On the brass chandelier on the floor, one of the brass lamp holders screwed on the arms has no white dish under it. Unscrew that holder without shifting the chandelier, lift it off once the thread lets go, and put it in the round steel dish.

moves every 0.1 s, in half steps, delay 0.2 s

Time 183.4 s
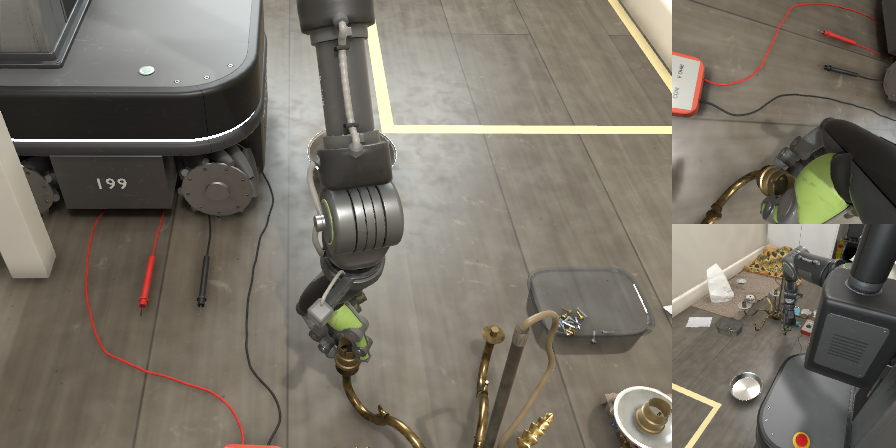C546 R506664360543586474434550556029t516528613i525574614m507572614r488547562l474544557e489553407

R497498494499420499500r500500498l500500498
R499498493499404499500r500500498l500500498
R501498493500394500500
R503498492500390500500i500494500r500500498l500500498
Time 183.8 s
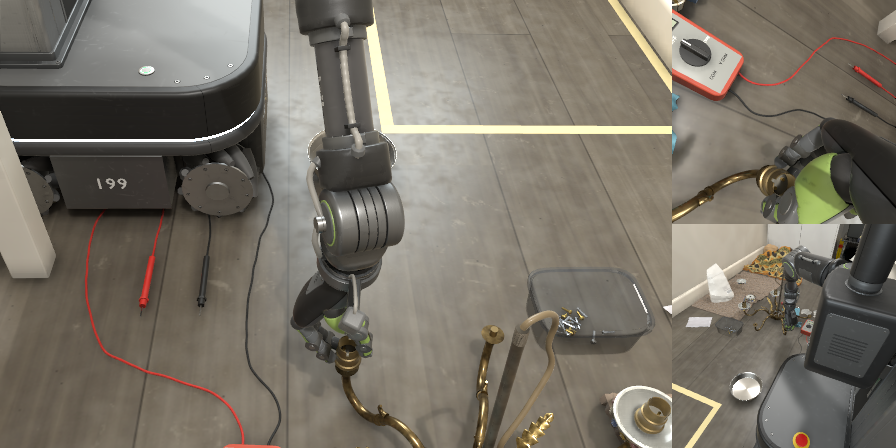C546 R506664360550586498415550518028t516528613i525574614m507572614r488547560l475544554e488552406

R504498493499388499500
R506498494499390499500
R507498496499390499500r500500498l500501499
R509498497501390499500
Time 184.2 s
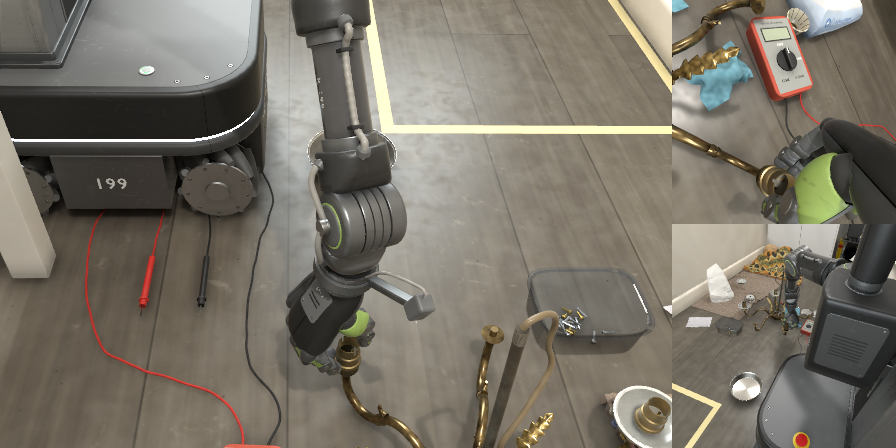C546 R506664359536587534427549452028t516529613i526574614m507572614r488546558l475544552e487551404

R510498499501388499500
R508498500501390499500
R508498503501390499500
R507498501500390500500
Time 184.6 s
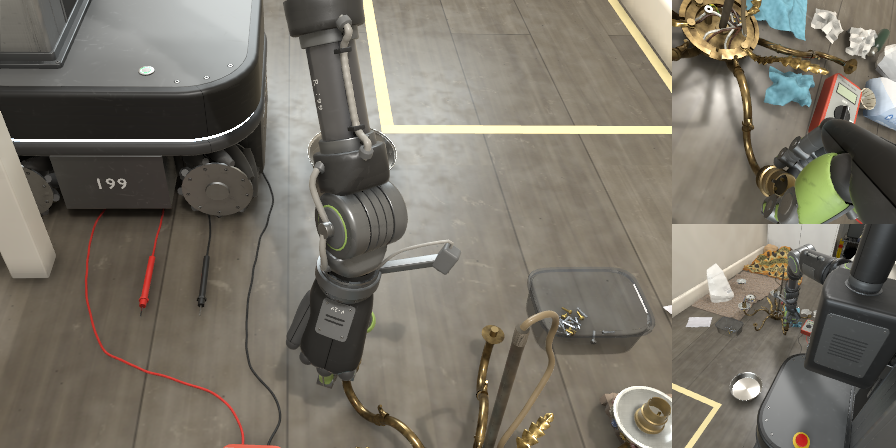C546 R507664359500587550484549415028t515528613i526574614m507572614r488547556l475545552e484550401

R507498504500390500500
R506498506503390500500
R504498507503388500500
R501498507501388501500
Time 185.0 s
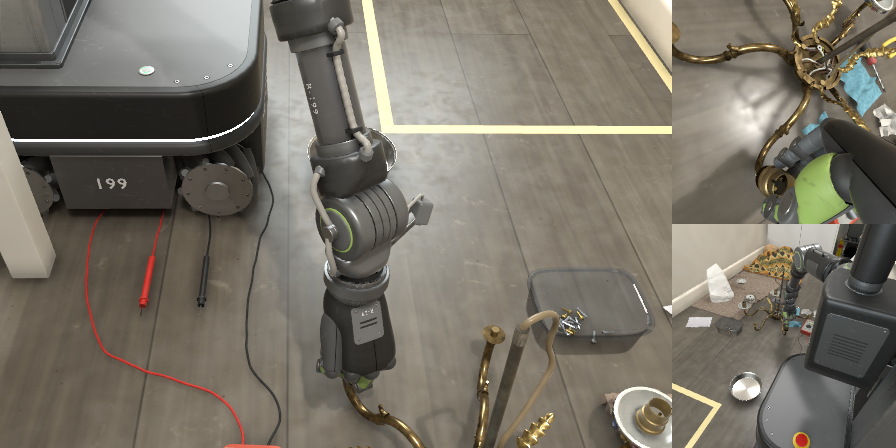C546 R507664359464587535549549428028t515528613i526573614m507572614r488546556l475545552e480549396

R500498508500390500500t502514496r500501499l500501499
R497498508501390501500t502516495i499493499
R497498508501390501500t502513497i499495500m500495499
R496498507501388501500r500501499
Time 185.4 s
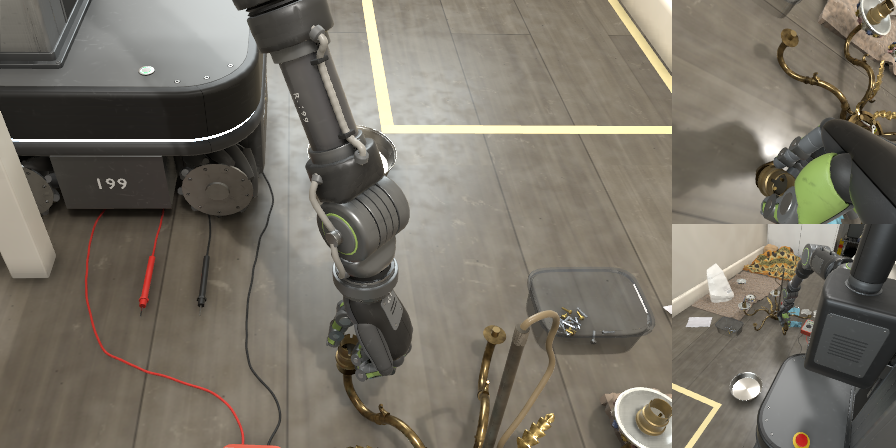C546 R508664360450587499586549486028t516528613i526574614m507572614r488547556l474545551e473549391

R493498507500388503500i499494500
R491498506499388501500t501513496i499492499m500493498
R491498506499390501500t500511496i499493499m500494498
R491498503500388503500
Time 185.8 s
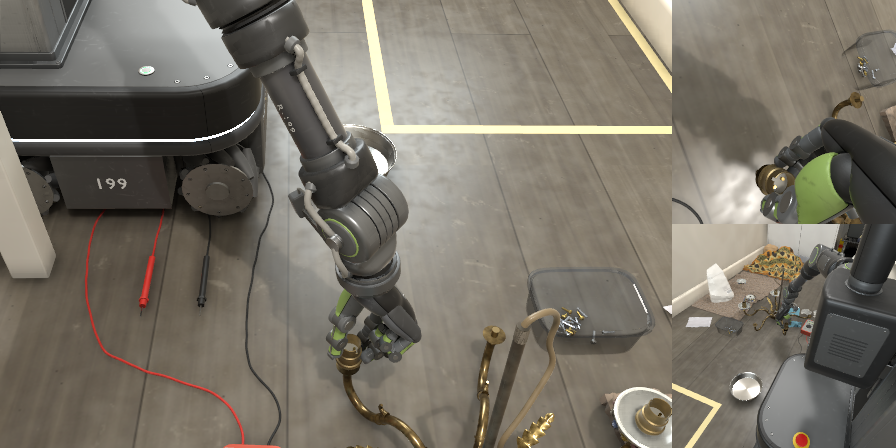C546 R508663360466586463569550552028t517529613i526574614m507572614r488548555l474546550e468551388

R491498503500390503500t501513496i499496500
R492498500500390500500
R493498499500392500500t502515496m500495499
R496498499499406501500
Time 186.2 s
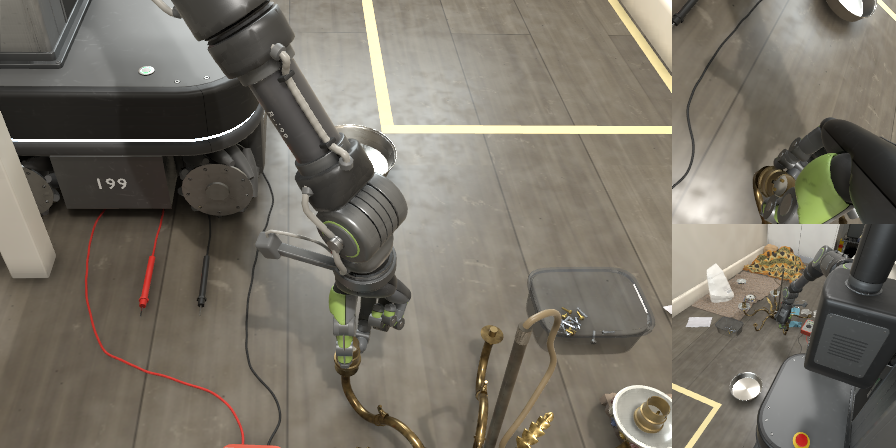C546 R507664360502586450511550586028t515528613i525573614m507571614r488548555l474546550e465552387

R496498499497428500500
R499498499497458500500t501513497i500494500
hold
hold
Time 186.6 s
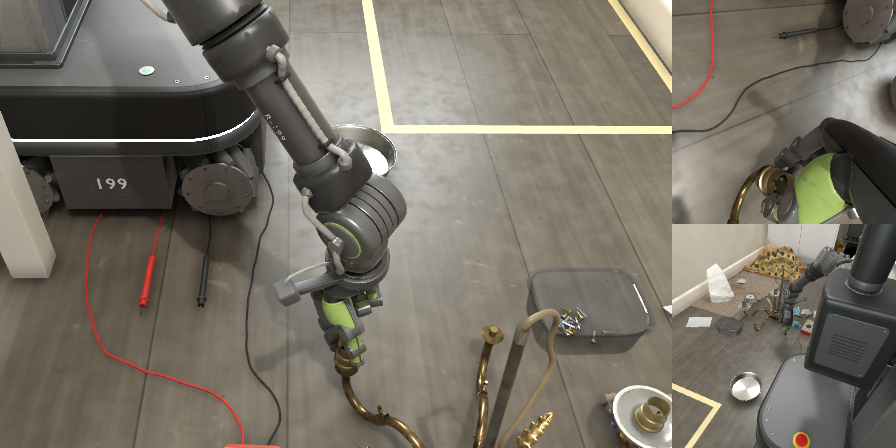C546 R506664360531586460459550577028t516529613i525574614m507572614r488548555l474546550e464553387

hold
Rt501515495i499493499m500493498
Rt501509497i499496500m500496499
R500498500499498499500t500503499i500499500m500499500
R500498500499496499500t500499500i500501500m500501500
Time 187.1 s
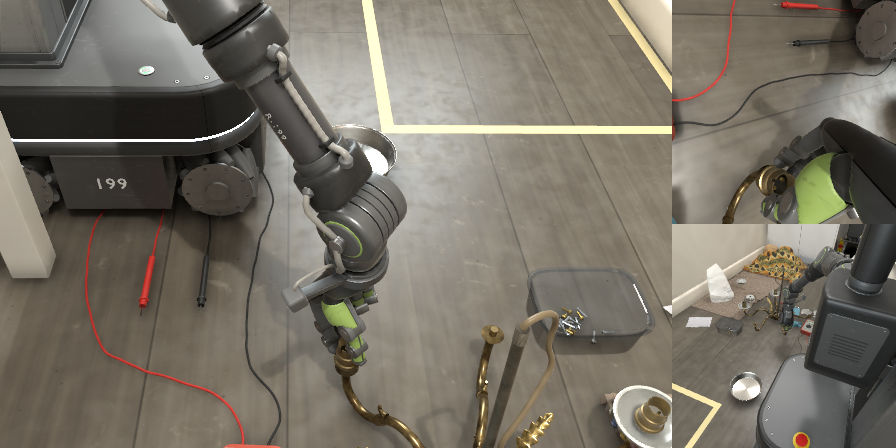C546 R506663360532586461457550575028t516529613i526574614m507572614r488548555l474546550e464553387

Rt500499500i500501500m500502500
Rt500498500i500502500m500502500
R500500500t500498500i500503500m500503500
Rt500494500i500507500m500506500r500500501l500500501
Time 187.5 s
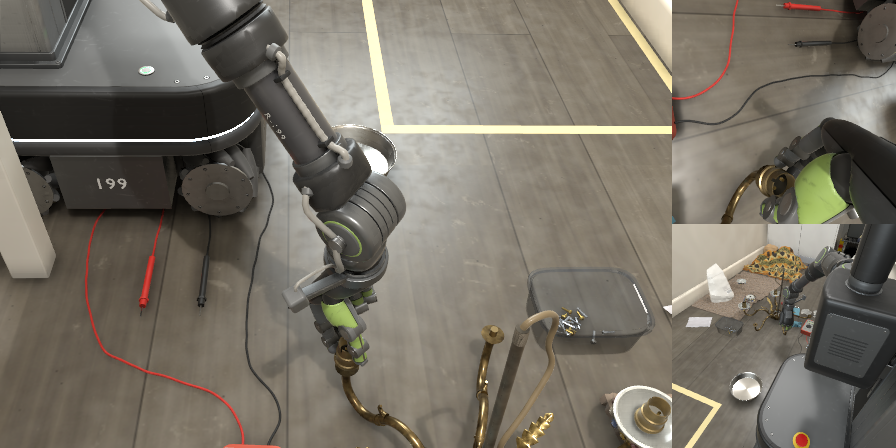C546 R506663360533586461456550575032t516526613i526575614m507574614r488548555l474546550e464553387

Ri500507500
R500498500500504500500i500504500r500498505l500499503
R501498501503524503500i500499500r500498506l500498505
R503496503506550503500
R506496503508580503500r500500504l500499504
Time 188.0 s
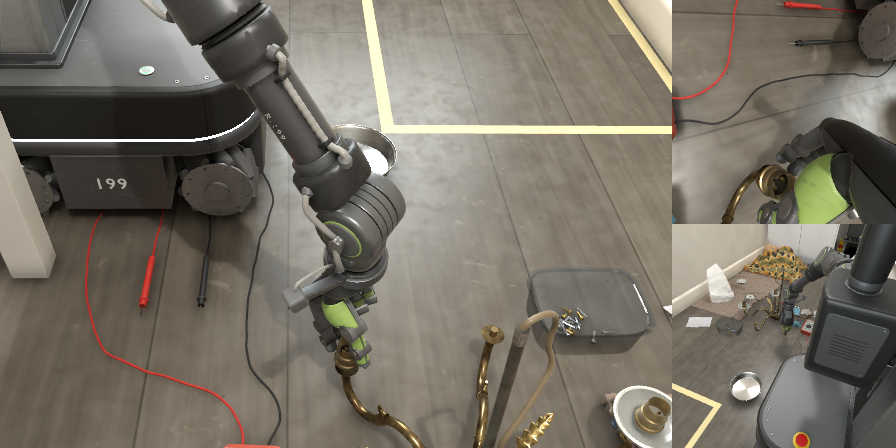C546 R506664360531586460458550576043t516521613i526581614m507579614r488547558l474545553e465553387

R506496500511602503500
R506496500516612502500l500500502
R506496497516612499500r500500501
R504496496514612494500
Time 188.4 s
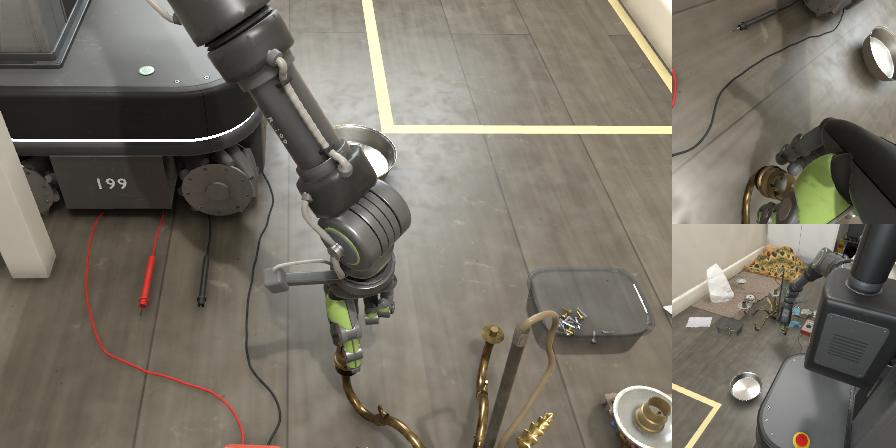C546 R507663360503590456509544590042t516521613i526579614m507580614r488546563l474544557e466555388

R503496494511612492500
R501496496510614490500
R500496497509612489500e461482483
R500496497506608486500
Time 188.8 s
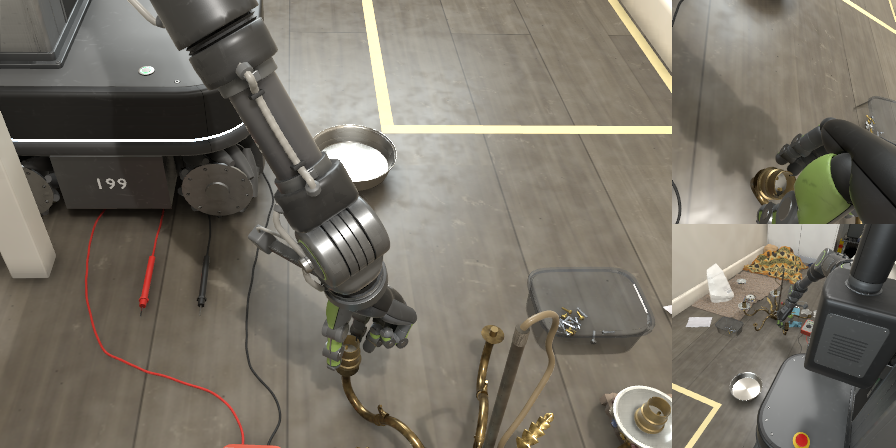C546 R507663360477594474575534557042t516521613i526579614m507580614r488546564l474544558e461553385

R499498499504604484500
R500498503503604486500
R499498501500606486500
R499494496494608486500
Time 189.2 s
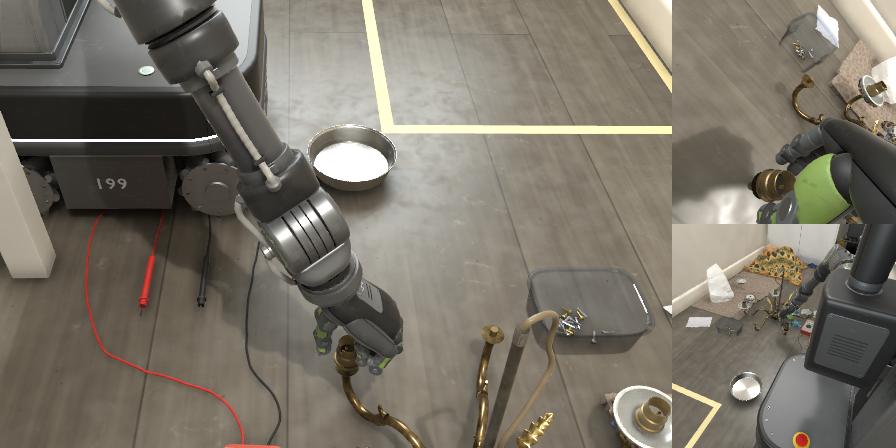C546 R507663360476597499596524488042t516521613i526579614m507580614r488546564l474544558e458548384

R494496494492610489500
R494496497490604490500
R496498501490598493500
R497500503490588496500
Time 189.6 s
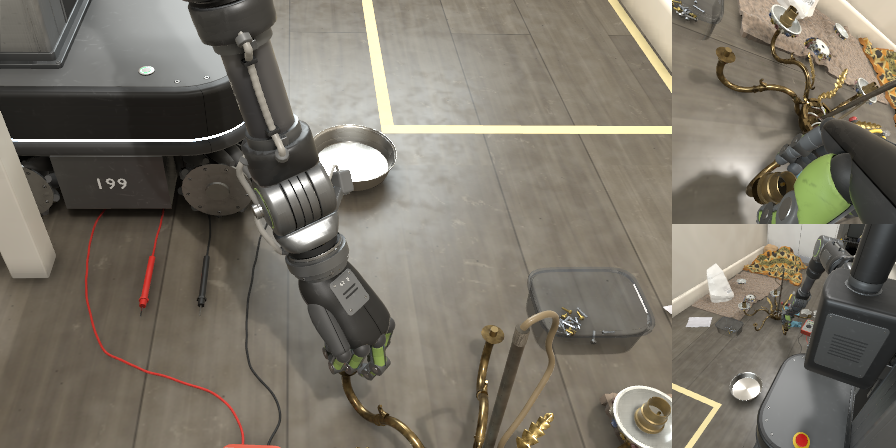C546 R507662360490599510561514422042t516521613i526579614m507580614r488546564l474544558e475541393

R499502504490574498500e580522587
R503502506490562498500e547520560
R504502507493558499500e517518520
R503502509494558500500e496514493
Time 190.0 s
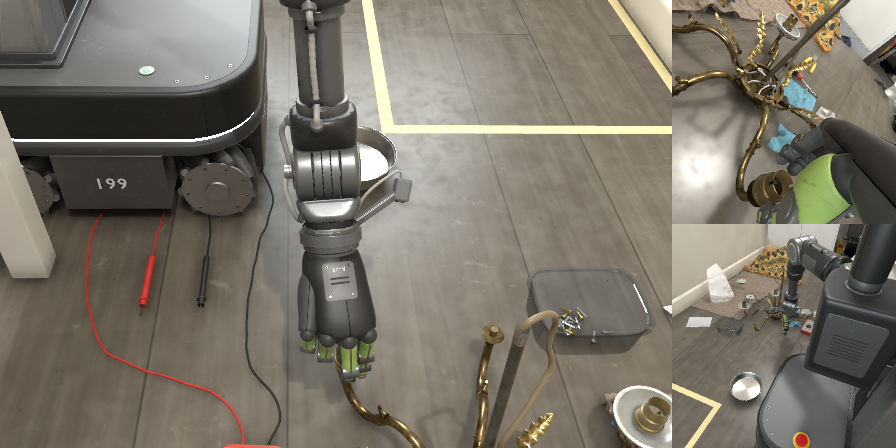C546 R506662359498600506507506400042t516521613i526579614m507580614r488546564l474544558e490544408

R499502504493562501500
R500500506493556501500
R499500504497532500500
R499500501500510500500
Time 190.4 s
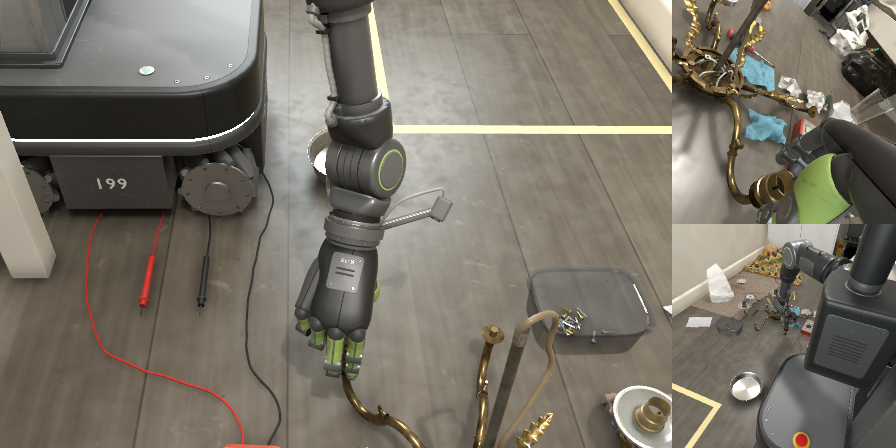C546 R507662360500600500465500406042t516521613i526579614m507580614r488546564l474544558e489547406

R500498500
R501498501
Rt501502500m500498500
R500498500500500500500t501507500i500495500m500493500
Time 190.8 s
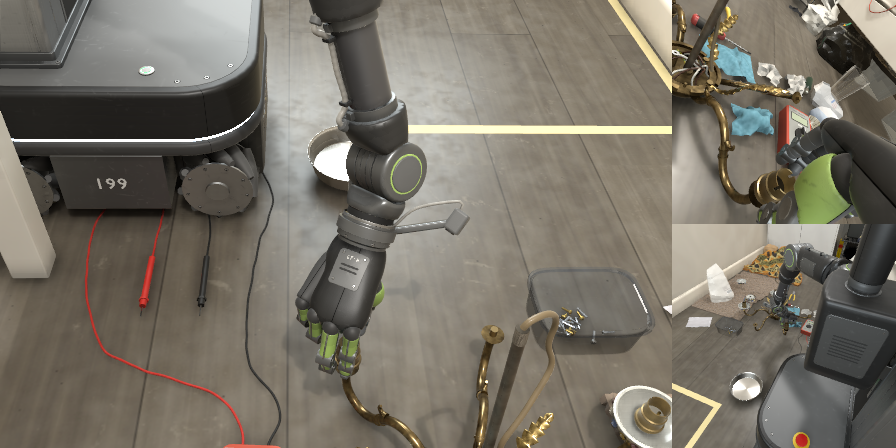C546 R507662360500600500457500410042t516521613i526579614m507580614r488546564l474544558e489548405

R500498500500502500500t500512500i500490500m500488500
Rt500511500m500489500
R500500500500502500500t500504500i500492499m500495500
Rt500502500m500499500
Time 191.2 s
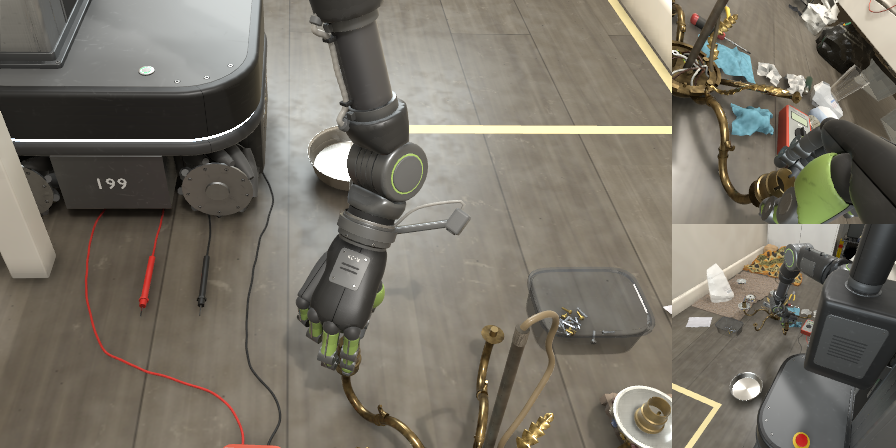C546 R507662360500600500456500410024t516530613i526571614m507570614r488546564l474544558e488548405

Rt501505498i499499500m500497499
Rt501513496i499497500m500494498r500500498l500500498
Rt502514495i499495499m500492497
R500498500500488500500r500500498l501500498
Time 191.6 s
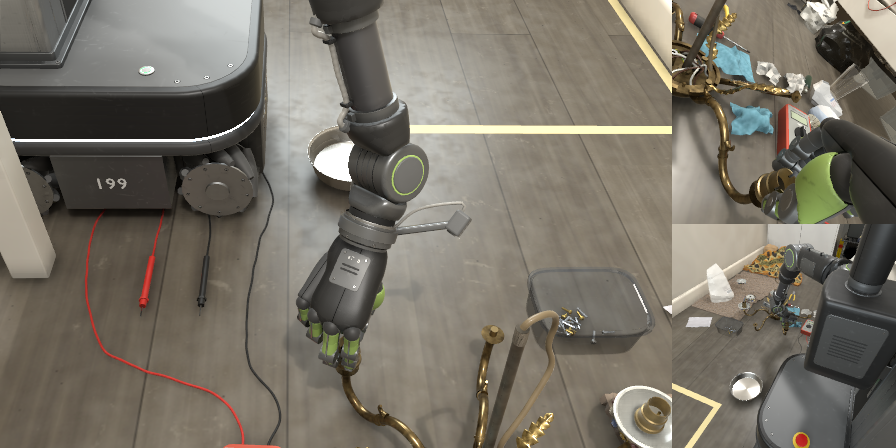C546 R507663360500600500455500411021t516531613i526569614m507569614r488546563l474544558e488548405

R500496500500474500500i499495499r500500498l501500498
R500496500500460500500t501513496r500500498
R500496500499448499500r500500498l500500498
R500496500499444499500t501515495i500494499m499492498r500500498l500500498e528494543
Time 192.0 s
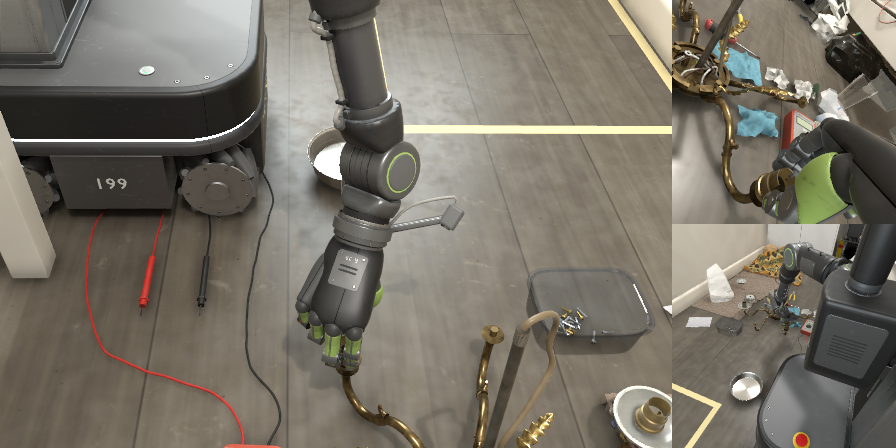C546 R507663360500600500471500404020t516532613i525568613m507568614r488546561l475544555e490546407

R500496500500448500500t502517494i500493499m499491497r500500498
R497498500500448503500t502519493i499492499m499490497r500500498l500500498
R497498500500442500500r500500498
R500498500500434500500r500500498
